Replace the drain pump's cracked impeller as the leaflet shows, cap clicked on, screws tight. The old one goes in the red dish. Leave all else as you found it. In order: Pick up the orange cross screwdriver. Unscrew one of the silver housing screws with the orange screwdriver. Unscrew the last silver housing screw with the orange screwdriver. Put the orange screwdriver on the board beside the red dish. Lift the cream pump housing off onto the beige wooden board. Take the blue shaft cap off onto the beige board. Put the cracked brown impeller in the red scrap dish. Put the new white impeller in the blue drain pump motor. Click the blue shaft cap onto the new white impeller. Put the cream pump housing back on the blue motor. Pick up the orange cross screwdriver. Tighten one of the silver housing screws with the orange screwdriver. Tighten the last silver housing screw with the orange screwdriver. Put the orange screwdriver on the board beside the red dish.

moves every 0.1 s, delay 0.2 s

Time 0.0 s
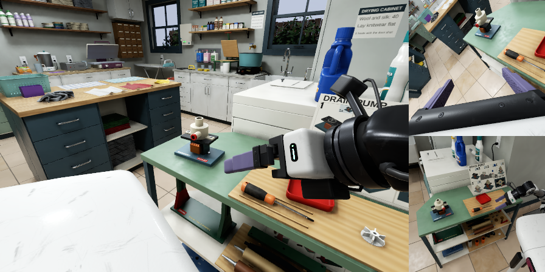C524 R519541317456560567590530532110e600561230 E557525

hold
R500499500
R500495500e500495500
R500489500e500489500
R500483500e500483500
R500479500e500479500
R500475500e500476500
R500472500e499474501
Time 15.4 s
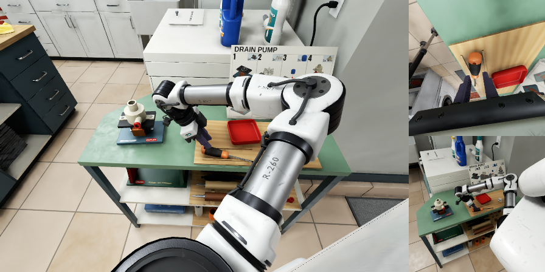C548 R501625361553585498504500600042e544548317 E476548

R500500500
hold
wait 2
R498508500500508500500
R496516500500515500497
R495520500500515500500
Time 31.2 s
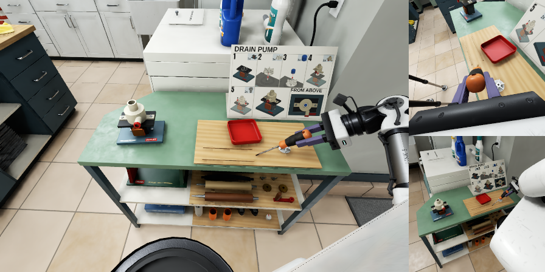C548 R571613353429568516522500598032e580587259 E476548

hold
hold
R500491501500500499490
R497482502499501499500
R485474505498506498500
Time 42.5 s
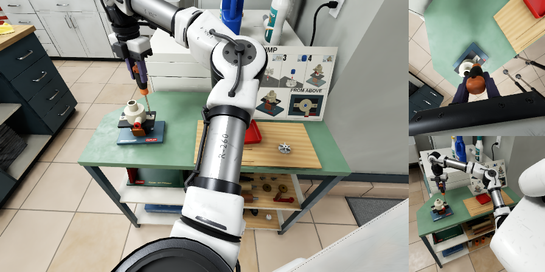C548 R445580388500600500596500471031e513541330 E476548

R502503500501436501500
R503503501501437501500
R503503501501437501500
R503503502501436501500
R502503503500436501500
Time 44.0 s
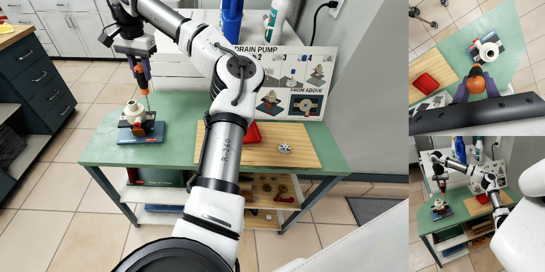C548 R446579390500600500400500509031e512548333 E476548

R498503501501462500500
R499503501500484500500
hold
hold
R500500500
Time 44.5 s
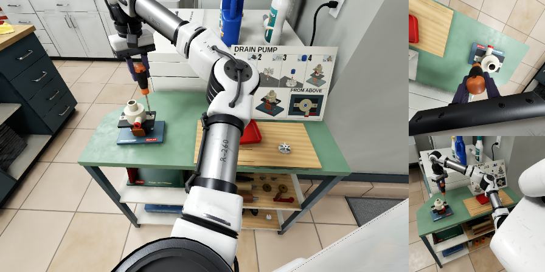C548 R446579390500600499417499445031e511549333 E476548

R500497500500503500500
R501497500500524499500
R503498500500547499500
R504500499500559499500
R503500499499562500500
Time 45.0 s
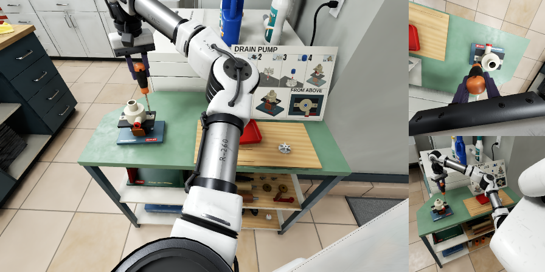C548 R446579390500600500403500475031e511548333 E476548

R502499499499563499500
R502499498499563499500
R501499497499562499500
R501500497499562499500
R500500497499562499500
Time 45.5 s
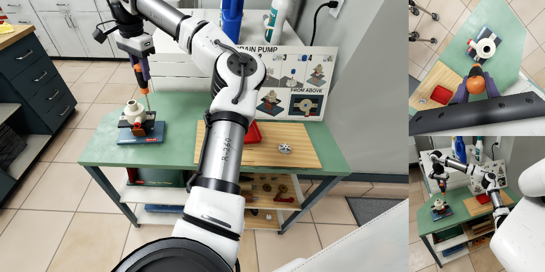C548 R447579389500600500435500576031e513545331 E476548

R499500497499563499500
R499499497499563499500
R498499498499562499500
R498500498499562499500
R497500499500562499500
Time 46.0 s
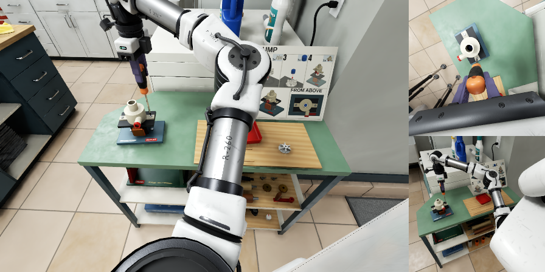C548 R447579388500600499540501592031e514540329 E476548

R497500499500563499500
R497499500499563499500
R497499500499562499500
R497499501499562499500e497498500
R497500501499562499500
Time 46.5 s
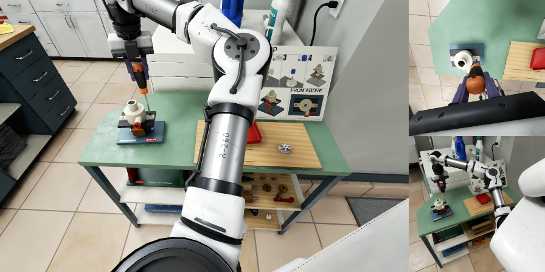C548 R446579388500600500600500505031e513535327 E476548

R499501503499563499500e498503502
R499502503499563499500e498503502
R499505503499558500500
R499504502500537500500
R499503500501511500500
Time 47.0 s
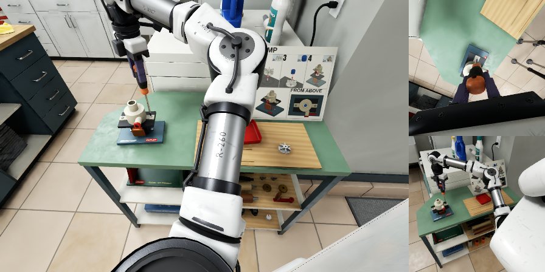C548 R445580389500600499549499413031e511536328 E476548

R500503499501478501500
R501503499501452501500
R501503498501439501500
R502503498501437501500
R502503499501437502500
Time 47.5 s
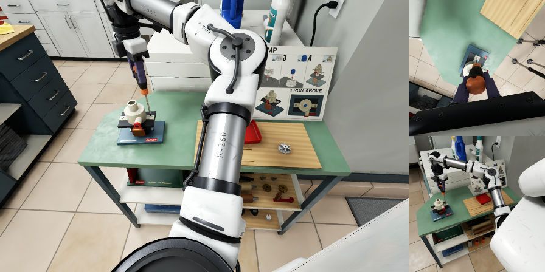C548 R445580388500600500580500441031e512537329 E476548

R503503499500436502500
R503503500501436501500
R503503500501436501500e504506501
R503503501501436501500
R503503502501436501500
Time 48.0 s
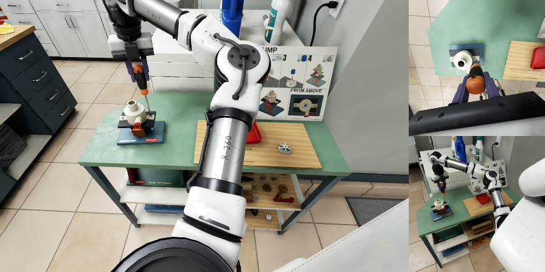C548 R446580388500600500589500546031e514542330 E476548

R502503502501436501500
R502503502501436501500
R502503503501436501500
R501503503501437501500
R500503504501437501500
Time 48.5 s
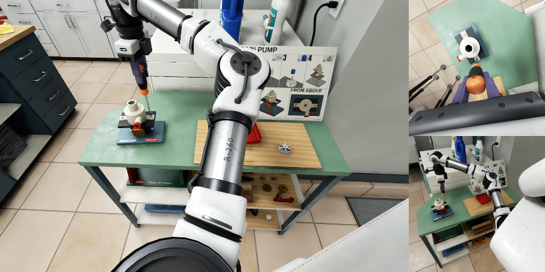C548 R447579388500600500497500600031e514545331 E476548

R499503503501436501500e498505502
R499503503501436501500e497495500
R499503503501436501500
R498503503501436501500
R497503502501436501500
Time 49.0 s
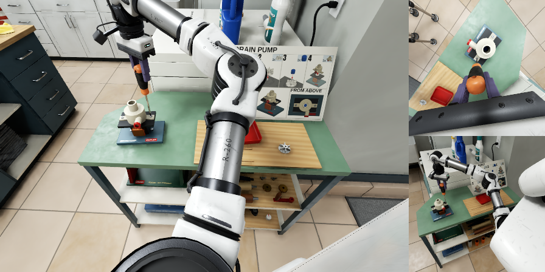C548 R447579390499600500409500542031e513546332 E476548

R497503501501436501500
R498503501501441501500
R499503501501461500500
hold
R500503500500496500500
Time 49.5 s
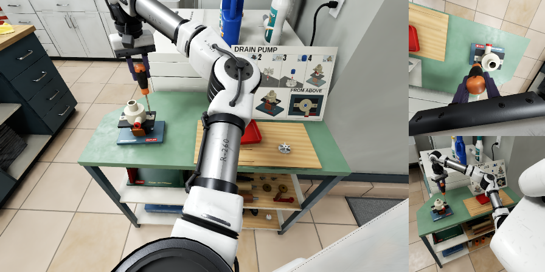C548 R446579390500600500415499447031e511548333 E476548

hold
hold
R500500501
R500497501500503500500
R501497500500524499500
R502498499500547499500
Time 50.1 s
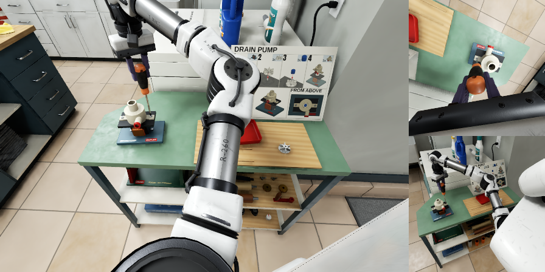C548 R446579390500600499416499445031e511548333 E476548

R503500499500560499500
R503500500499562499500
R503500499499562499500
R502499498499562499500
R501499497499563499500
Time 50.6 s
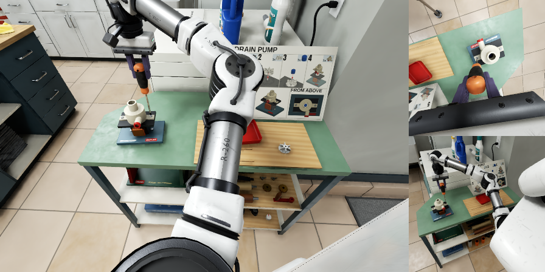C548 R447579390500600500405500530031e512545332 E476548

R501499497499563499500
R501500497499562499500
R500500497500562499500
R498499497500563499500
R498500497499563499500
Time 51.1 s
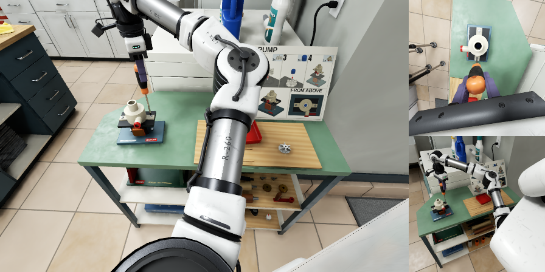C548 R447579389500600500485500599031e514541330 E476548

R497499498499562500500
R498500499499562499500
R497499499499562499500
R497500500499563499500
R497500501499563499500e497499500
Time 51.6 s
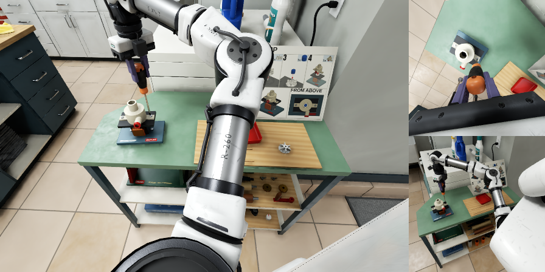C548 R446579388500600500583500557031e513536328 E476548

R497499501499562499500
R498500501499562499500e498501501
R498500502499562499500e498502502
R499503503499563499500
R499505503499559499500e498500500
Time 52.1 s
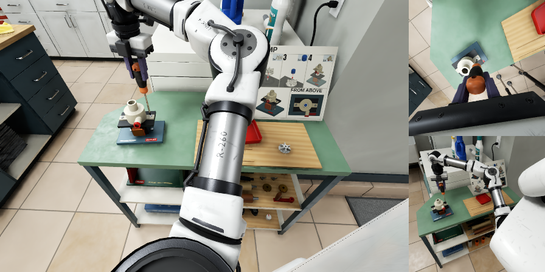C548 R445579388500600500587500450031e512535328 E476548

R499504502500538499500e500502500
R499503501500510500500e502506502
R500503499501477501500
R501503498501452501500e506513504
R501503498501440501500
